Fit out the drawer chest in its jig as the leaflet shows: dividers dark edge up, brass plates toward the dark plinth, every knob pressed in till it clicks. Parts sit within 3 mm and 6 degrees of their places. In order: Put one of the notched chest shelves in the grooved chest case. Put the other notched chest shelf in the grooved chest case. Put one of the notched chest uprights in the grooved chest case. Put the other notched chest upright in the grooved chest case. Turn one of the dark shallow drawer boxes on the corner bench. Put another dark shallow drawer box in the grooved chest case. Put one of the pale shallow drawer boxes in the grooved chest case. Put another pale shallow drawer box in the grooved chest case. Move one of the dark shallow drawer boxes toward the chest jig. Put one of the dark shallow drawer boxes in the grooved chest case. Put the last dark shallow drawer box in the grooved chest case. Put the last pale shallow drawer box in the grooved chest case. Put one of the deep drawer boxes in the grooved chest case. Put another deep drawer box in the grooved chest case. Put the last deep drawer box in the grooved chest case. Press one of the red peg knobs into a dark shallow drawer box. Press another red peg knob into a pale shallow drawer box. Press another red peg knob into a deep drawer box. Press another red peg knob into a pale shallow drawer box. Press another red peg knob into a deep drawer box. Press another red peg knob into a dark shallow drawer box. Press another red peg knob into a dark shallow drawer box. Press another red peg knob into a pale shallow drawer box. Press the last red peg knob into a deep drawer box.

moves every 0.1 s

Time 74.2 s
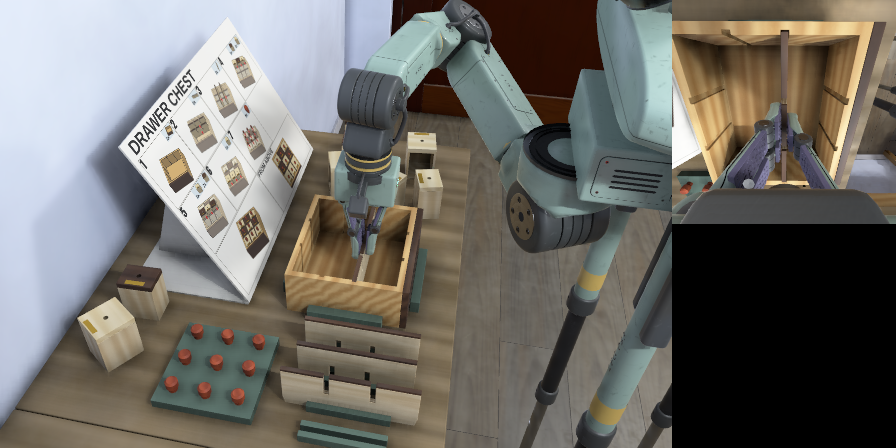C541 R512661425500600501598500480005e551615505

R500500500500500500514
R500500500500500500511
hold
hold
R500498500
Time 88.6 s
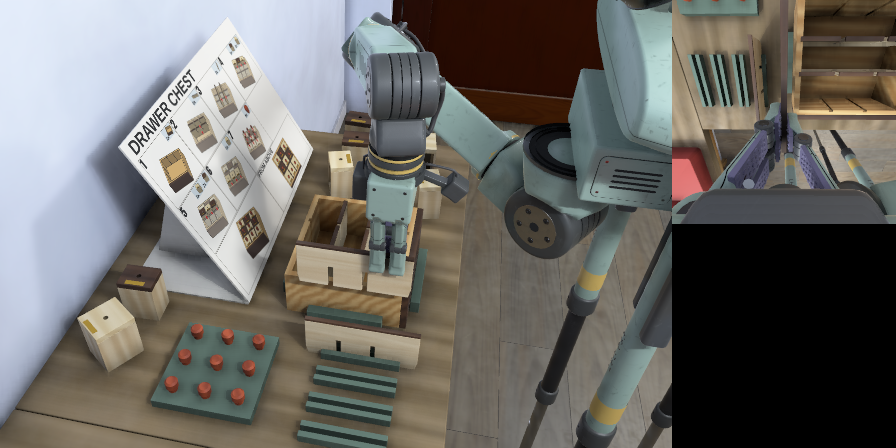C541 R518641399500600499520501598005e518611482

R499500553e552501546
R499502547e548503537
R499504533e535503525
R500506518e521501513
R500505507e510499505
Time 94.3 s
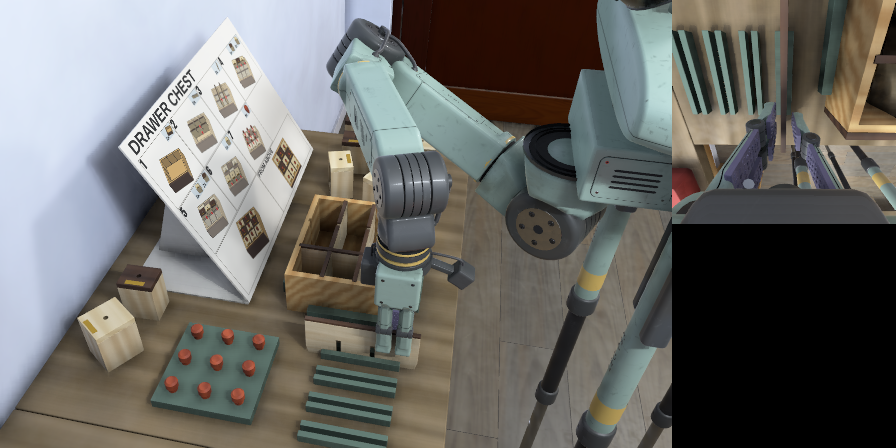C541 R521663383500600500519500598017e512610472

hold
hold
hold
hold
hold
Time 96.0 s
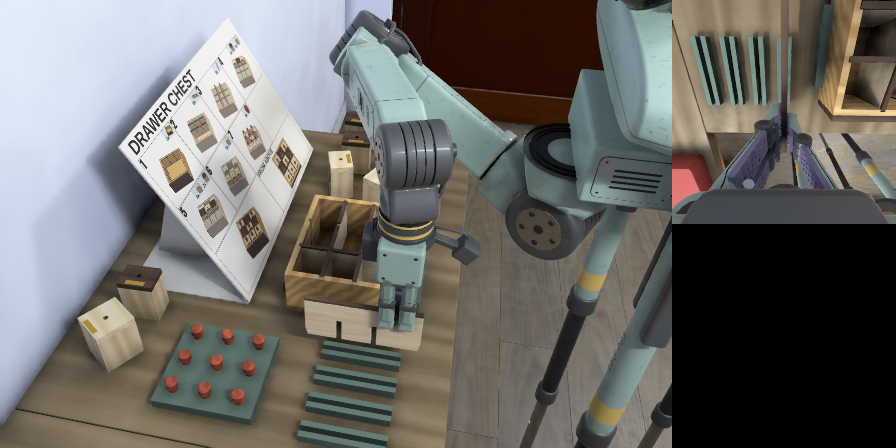C541 R521653383500600500519500598005e513606472

hold
R500500499
hold
hold
hold
R500494508
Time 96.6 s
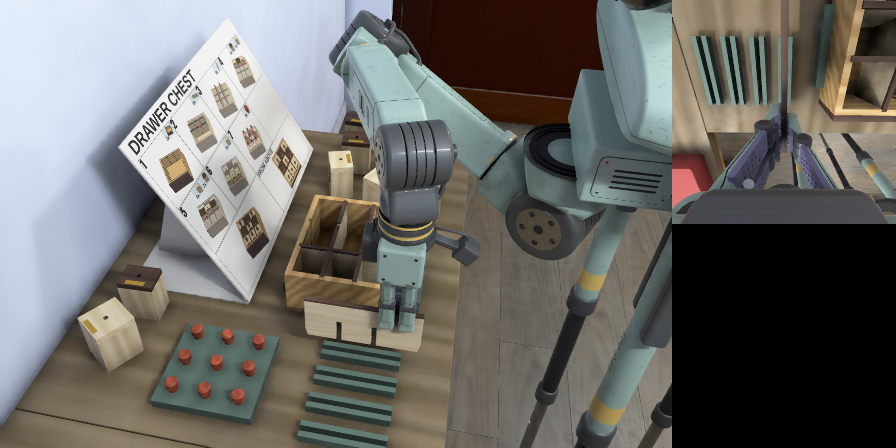C541 R521653383500600500519500598005e513606471

R500486517
R500478529
R500474539
R500477548
R500484554e538511541
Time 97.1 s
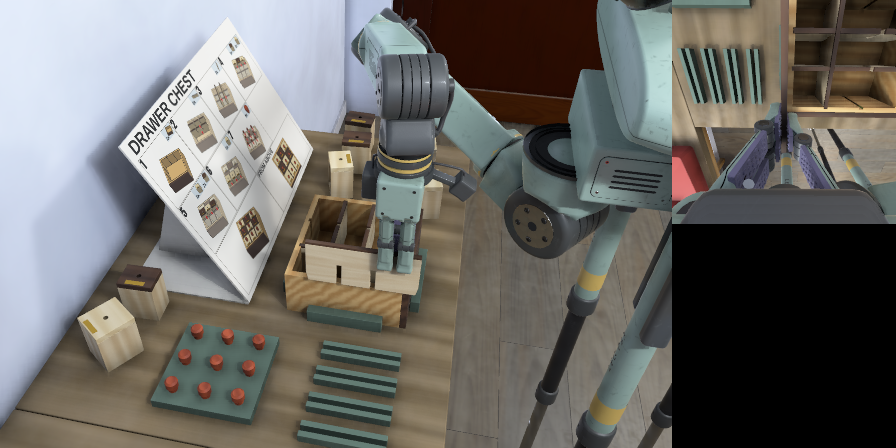C541 R521642401500600499519501598005e522611485

R499493557e556503545
R500498557e568497543
R500500555e573495536
R500501548e562499526
R500504533e541502515
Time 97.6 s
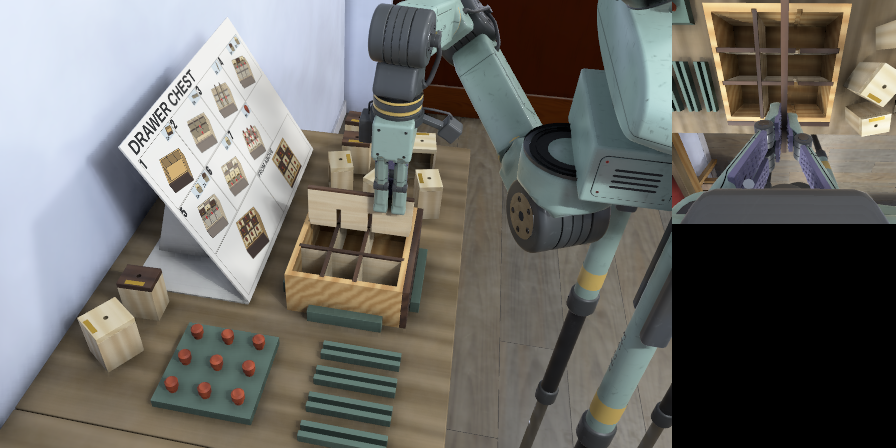C541 R521642428500600499519501598005e553612505

R500506518e523502507
R500505507e511500503
hold
hold
hold
R500504500
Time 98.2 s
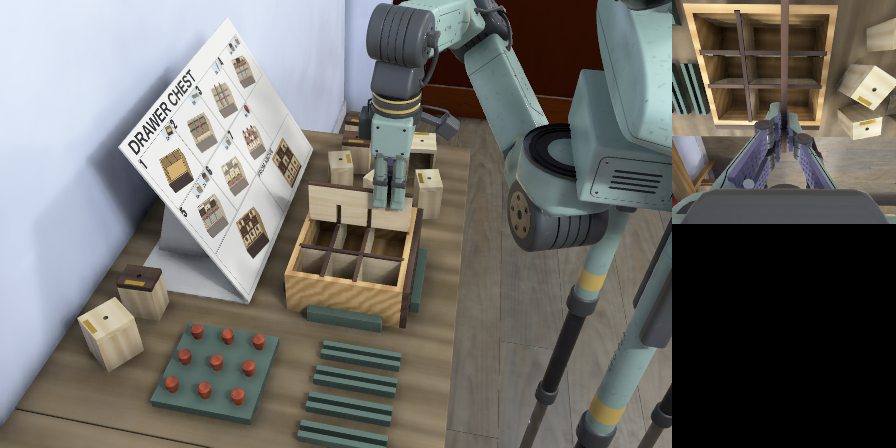C541 R521643431500600500519500598005e560613507

R500507500
R499508500
R499507500
R500504500
hold
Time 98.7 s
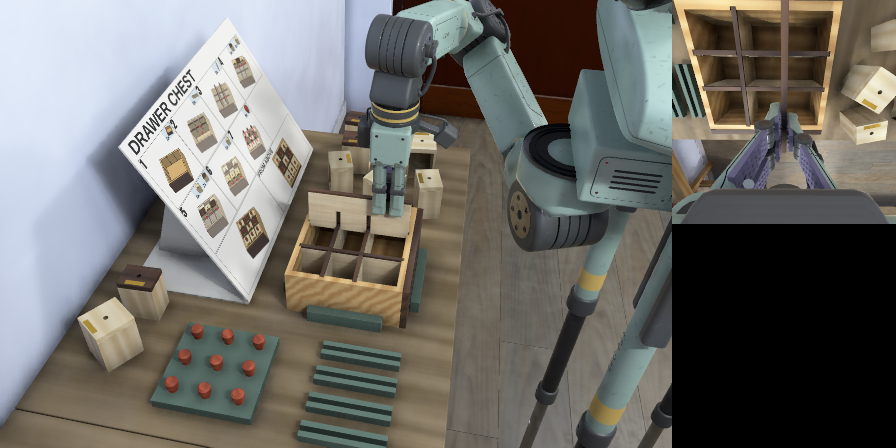C541 R521647431500600500519500598005e559614508

hold
R500510500
R500520500e509500502
R500528500e516496502
R500529500e512500503
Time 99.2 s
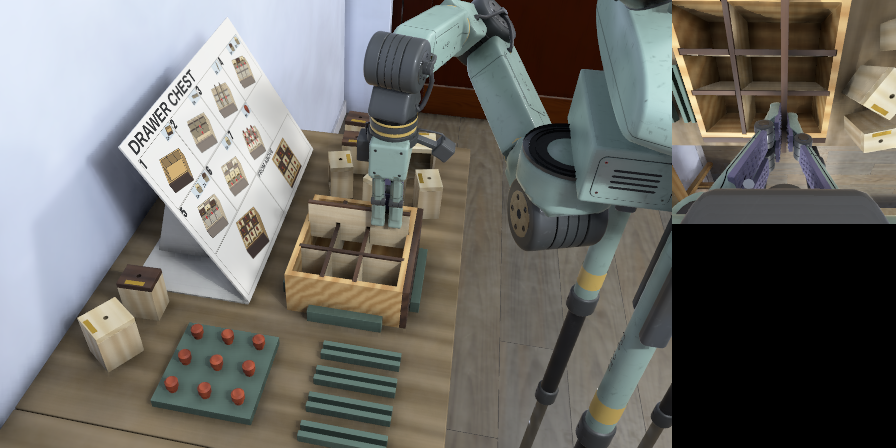C541 R521654431501600500519500598005e562614508

R500526500
R500518500
R500510500
R500503500
hold
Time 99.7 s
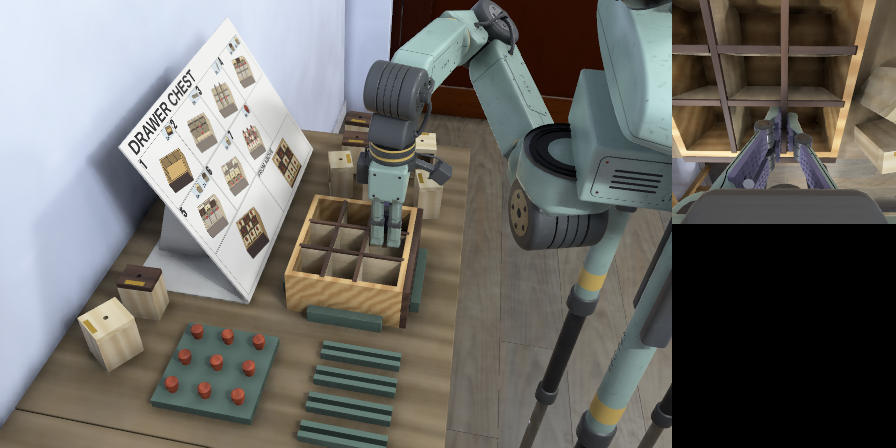C541 R521662431500600500519500598005e563617509

hold
R500500500500501500514
R500500500500501500511
R500500500500500500500
hold
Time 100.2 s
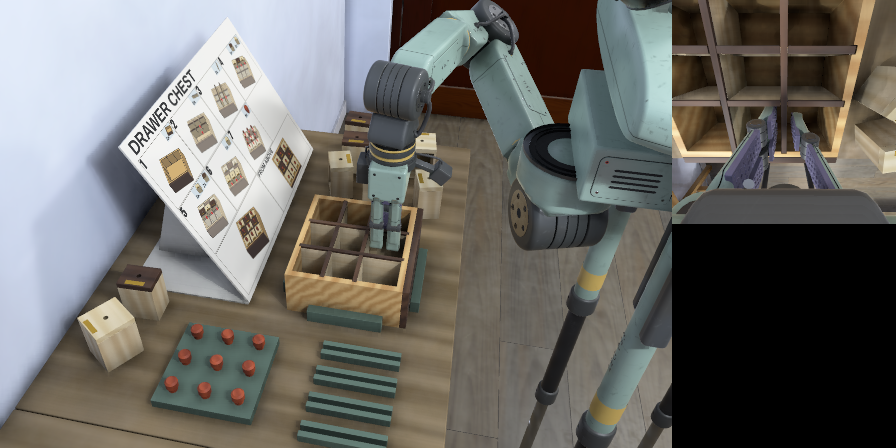C541 R521662431500600500520500598017e563617509

hold
hold
R500494500
R500482500
R499469507500503500500
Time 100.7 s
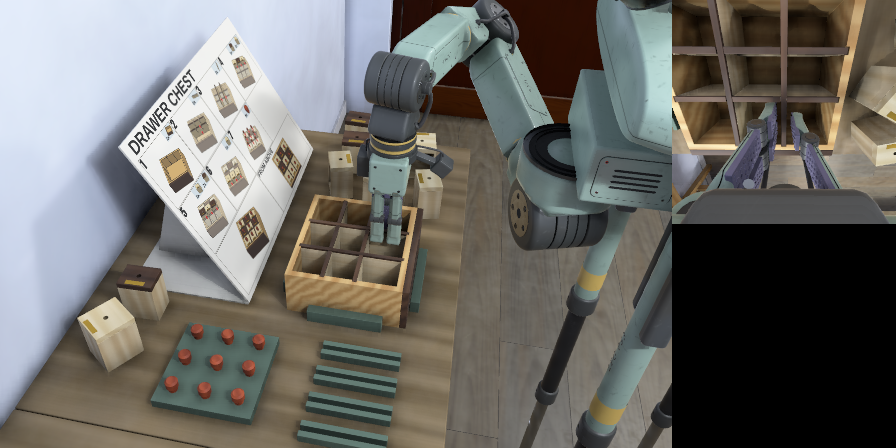C541 R521657431500600500520500598017e563616509

R498458518500510500500e519484497
R497464534500519500540e533489500
R496479551500528500540e545500504
R495494562500533500540e552504503
R494500565500535500540e557492495
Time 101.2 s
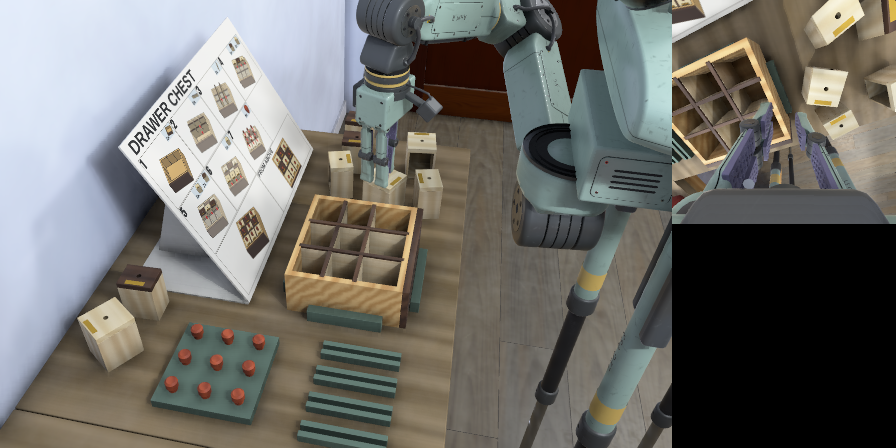C541 R518645454500600499559501581032e581613510

R494501566501536500537e550488491
R494501567501537500500e538492491
R494502567501537500500
R494503566501536500500
R494502567501536500500
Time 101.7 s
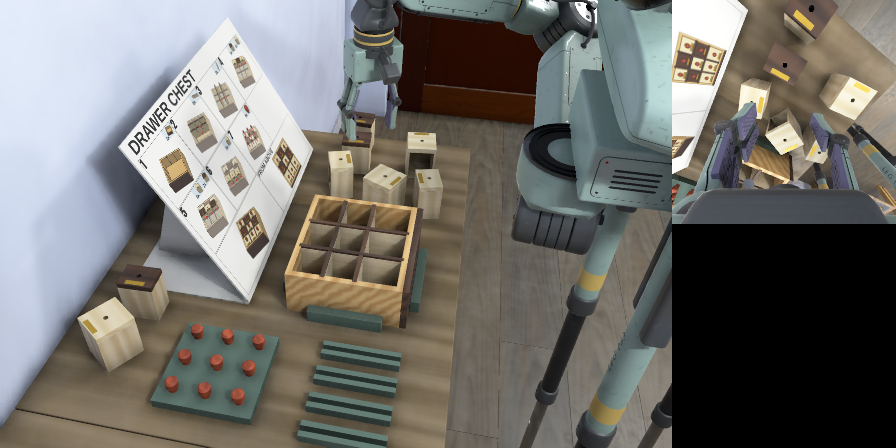C541 R515646488500600499596500529065e599610506

R494502567501536500500e507493495
R494505564502534500500
R495510558502532500500
R496516543501524500500
R498519524501513500500
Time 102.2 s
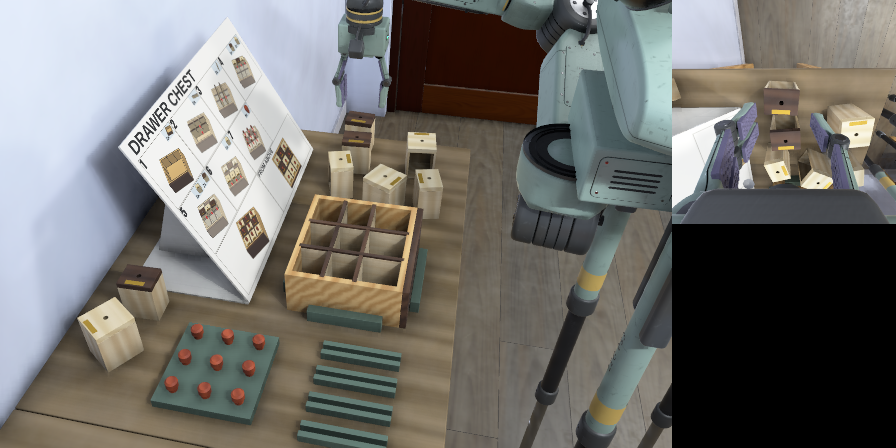C541 R512650516501600499597499477065e600609506

R499516510
R500507502501501501500
R500502501
hold
hold
hold
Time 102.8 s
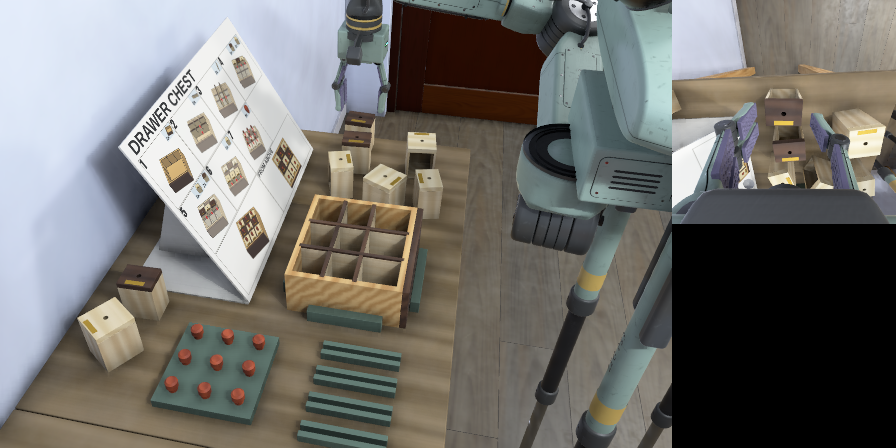C541 R512653517500600500597500476065e600611507

R500507499
R499514499
R499517500
R499513500
R500507499
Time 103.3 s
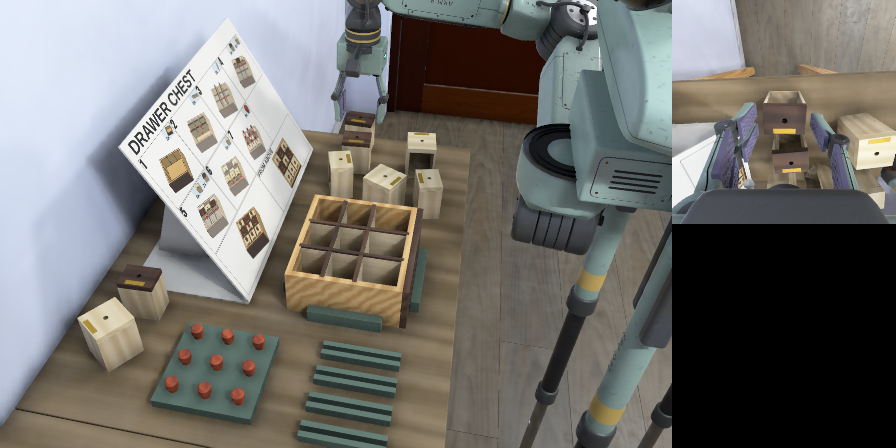C541 R512659517500600500597500476065e601614507

hold
hold
R500500501501500500477
hold
R500500500
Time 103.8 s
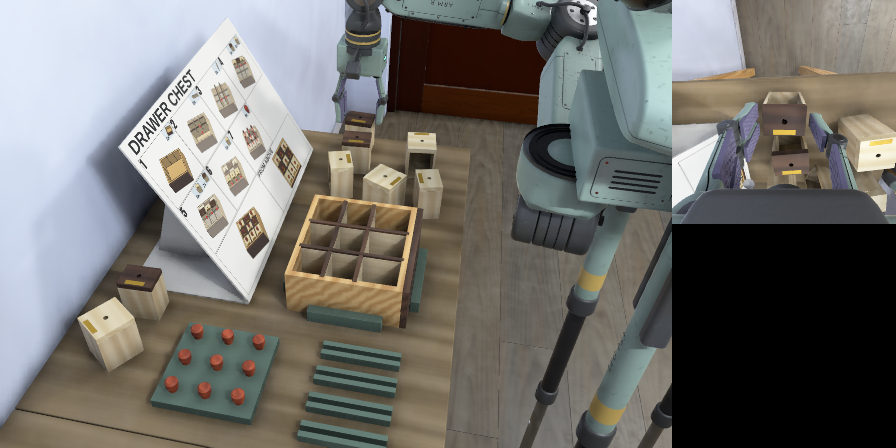C541 R512659517500600501597500476058e601614507

hold
hold
hold
hold
hold
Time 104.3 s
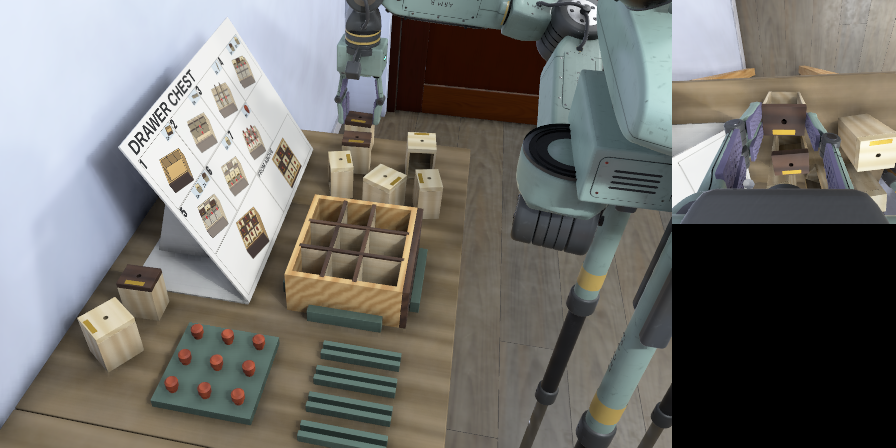C541 R512659517500600501597500476051e601614507

R500498500
R500488500
R500476500
R500462500
R500456500e491487497
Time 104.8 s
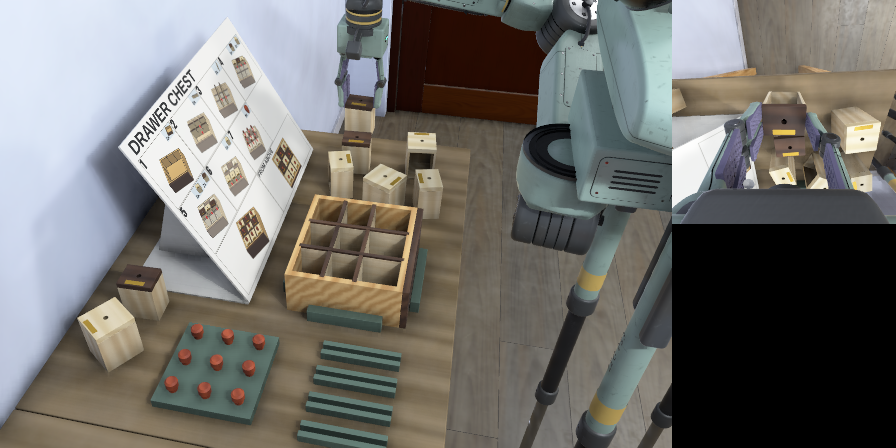C541 R512648517500600501597501476051e600610506

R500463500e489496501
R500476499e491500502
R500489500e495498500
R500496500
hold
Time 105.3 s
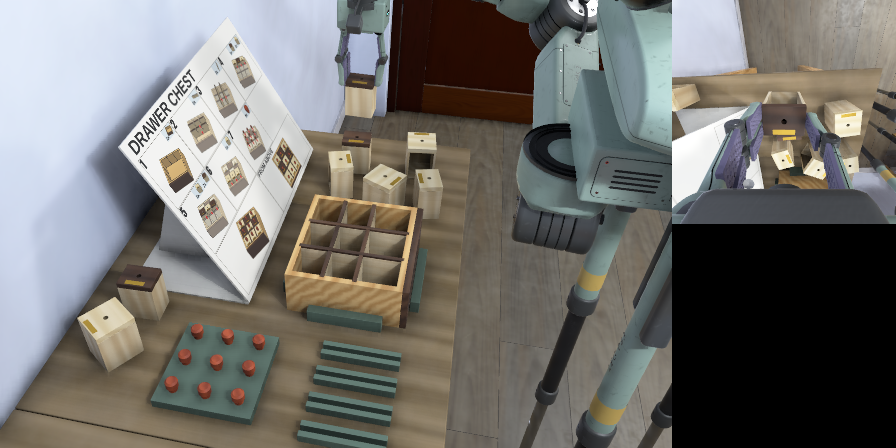C541 R512639517500600501597500476051e597608506

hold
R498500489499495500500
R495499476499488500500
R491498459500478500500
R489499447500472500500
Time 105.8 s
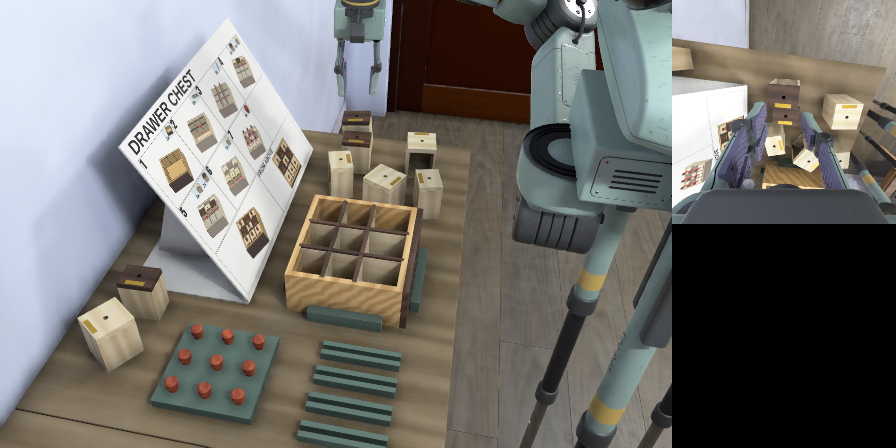C541 R510638504500600500600500498042e595609507

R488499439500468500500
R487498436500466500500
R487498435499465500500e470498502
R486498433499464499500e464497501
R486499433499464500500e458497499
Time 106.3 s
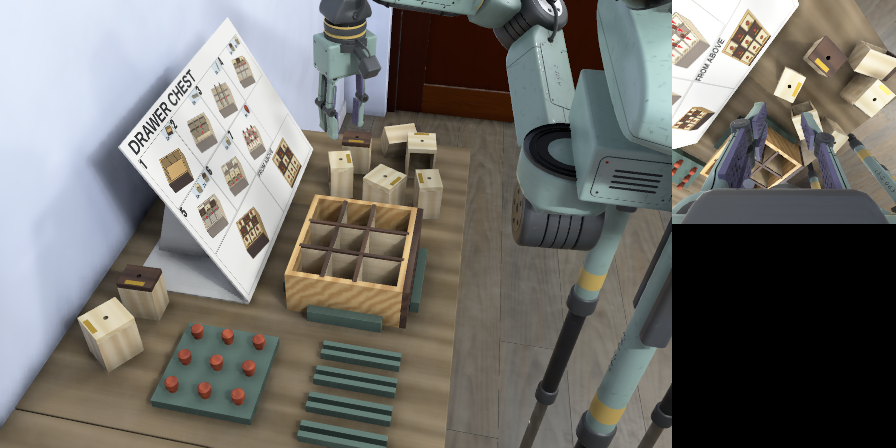C541 R503638471500600501583500556042e582608508

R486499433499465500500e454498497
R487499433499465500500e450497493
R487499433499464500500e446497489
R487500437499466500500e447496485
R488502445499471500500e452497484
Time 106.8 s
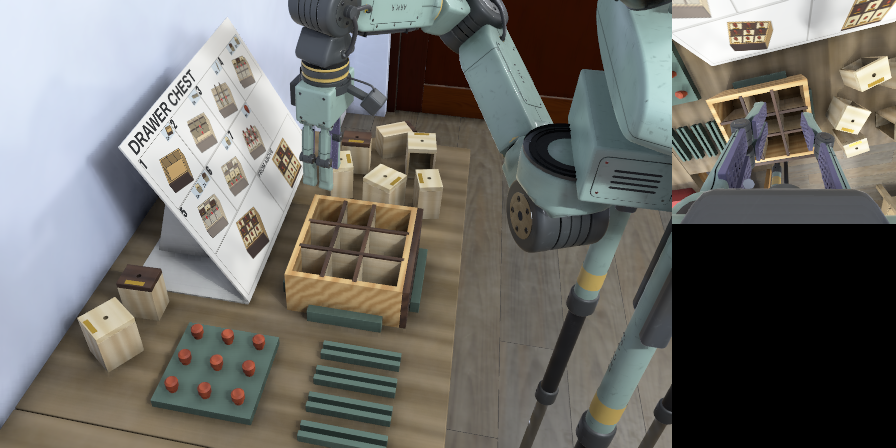C541 R497637438500600500535500594042e556606503

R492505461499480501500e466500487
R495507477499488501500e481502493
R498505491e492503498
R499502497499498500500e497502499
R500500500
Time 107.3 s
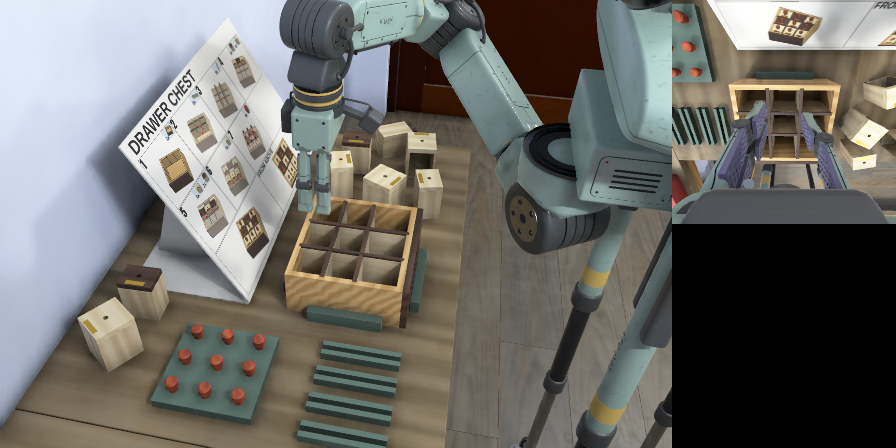C541 R495640429499600499519501598042e546606499

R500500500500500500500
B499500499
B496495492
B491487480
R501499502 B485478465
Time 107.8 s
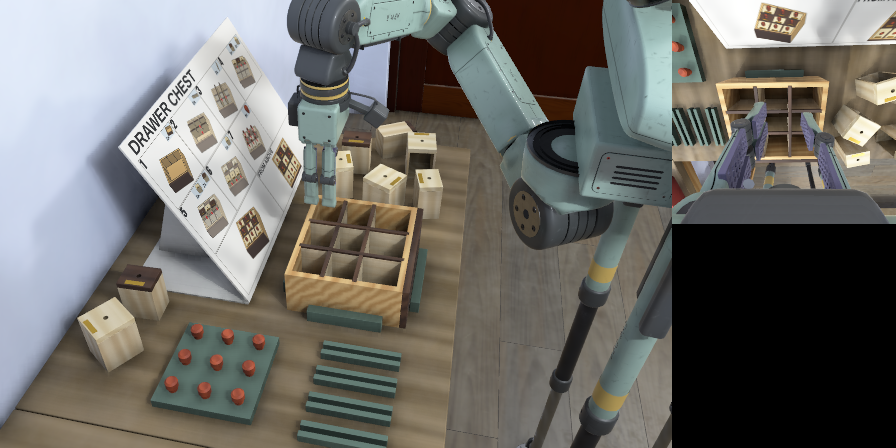C541 R498640436500600500523500597042e550606503

B479471453
B476466446
B474464443
B475466445
B478471452
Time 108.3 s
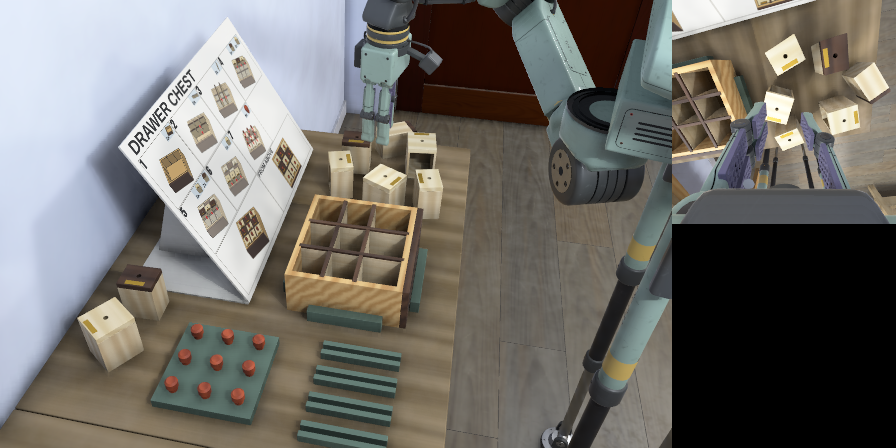C541 R522639477499600499542501591042e584606531

B483477461
B490485476
B496493490
hold
hold
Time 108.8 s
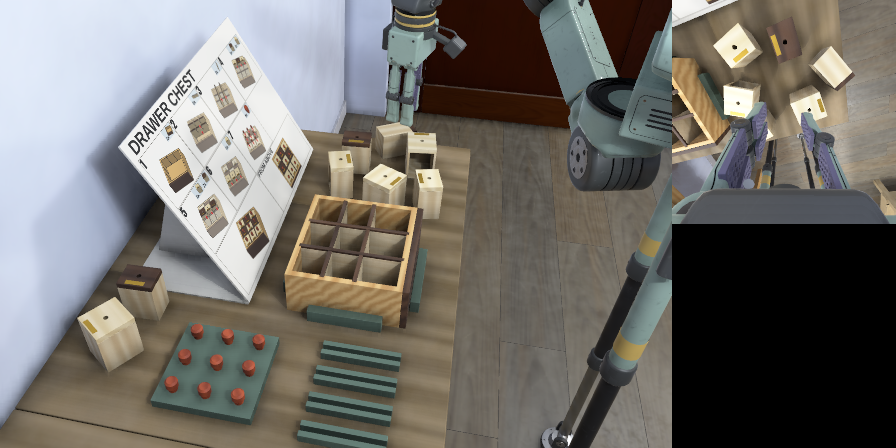C541 R531639488499600500547501588042e600606541

hold
hold
hold
hold
R502500504499509502512
R504500509497520505500
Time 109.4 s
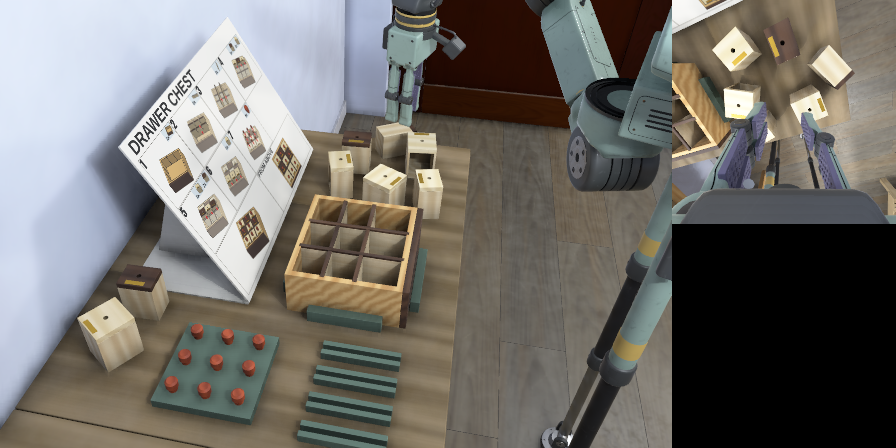C541 R531639489497600499554502584044e601606540

R507500515495532508500
R508499520492541510500
R509499522489547510500e556502498
R509500523487547510500e556504495
R509500522485546509500e554507493
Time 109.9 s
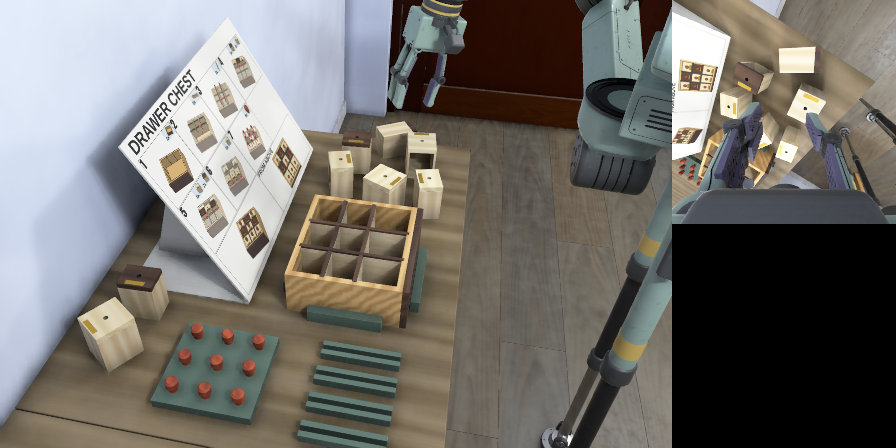C541 R535639499476597492594525522054e625607541

R510500523483546508500e552509491
R510499523480546507500e549510488
R509499523478545507500e547512486
R509500522476544506500e544512484
R510500522475542505500e541511482
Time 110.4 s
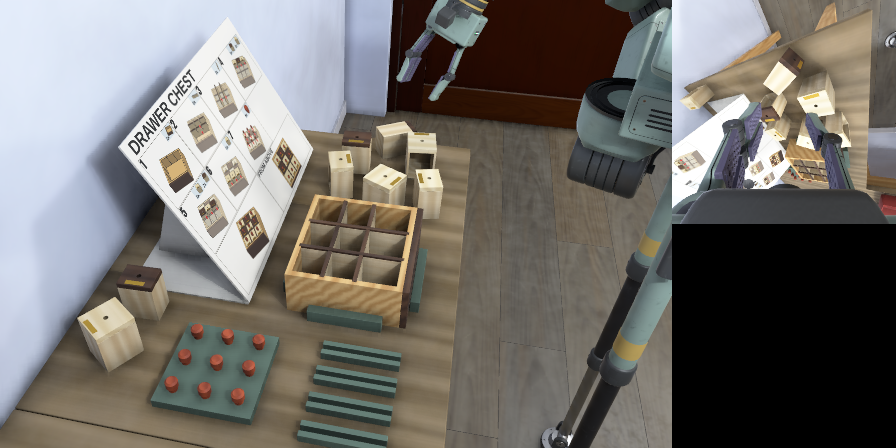C541 R540639511455588484574526437054e651613534

R510501522473540504500e538511481
R509504521473537504500
R506513515480526503500
R503521508489514501500
R501526503495506500500
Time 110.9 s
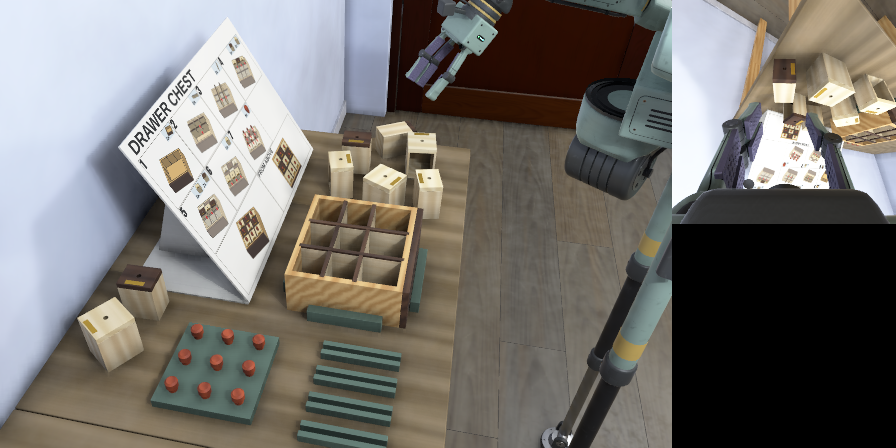C541 R543645519442579479534500406054e666619527

R501526501
R501527500
R500525500
R500522500
R500518500
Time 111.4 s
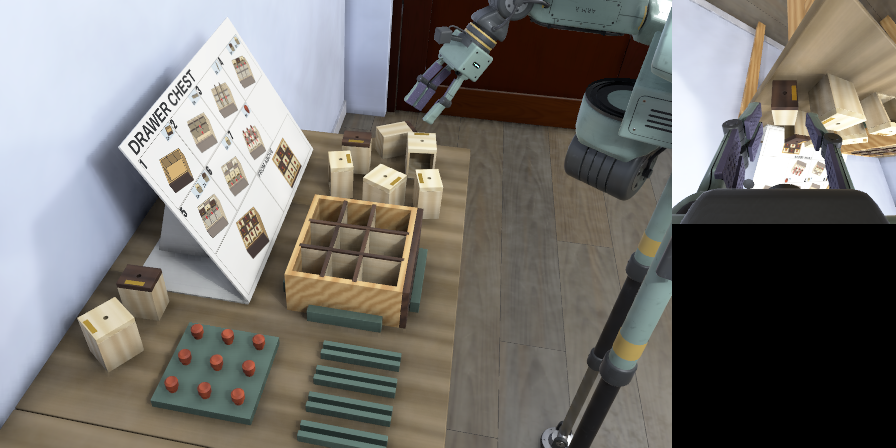C541 R543658519442579479534499406054e668625527

R500510500
hold
R500500500
hold
R500501500
R496505498
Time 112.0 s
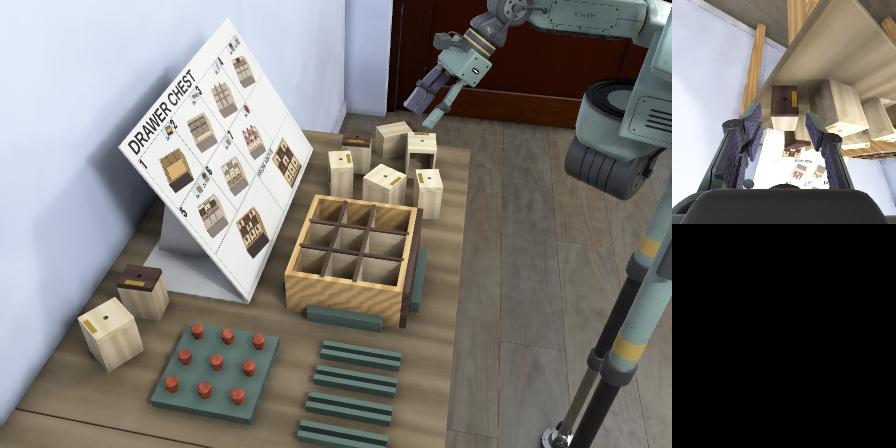C541 R543660519442579479534500406054e668626527

R492511496501500499500
R489514495
R489515496
R491513497e491497505
R493510497e494495503
